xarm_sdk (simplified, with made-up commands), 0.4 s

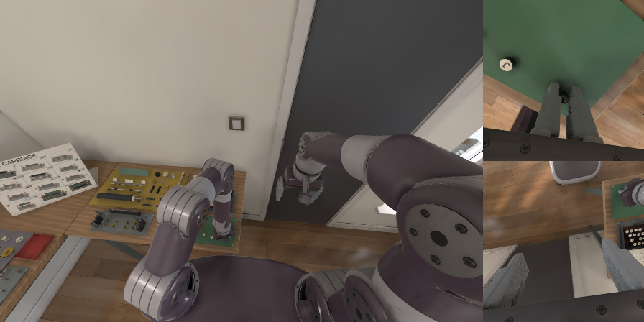R 322 -140 442, 0 0 -100, 0 100 0, 94. L 308 115 19, -1 0 -100, 38 -92 0, 14. Base. Camera 20 7 931, 67 6 -74, 9 -100 0
right.set_servo_cartesian([321.5, -139.6, 441.7, -180.0, -0.1, -180.0])
right.set_gripper_position(850)
left.set_servo_cartesian([307.9, 114.6, 19.0, 180.0, 0.4, 22.4])
left.set_gripper_position(125)
base.move(0.0, 0.0, 0.0)

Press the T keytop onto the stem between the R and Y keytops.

right.set_servo_cartesian([321.9, -139.6, 441.6, -180.0, -0.1, -180.0])
left.set_servo_cartesian([311.5, 117.0, 36.4, 180.0, 0.3, 37.3])
left.set_gripper_position(90)
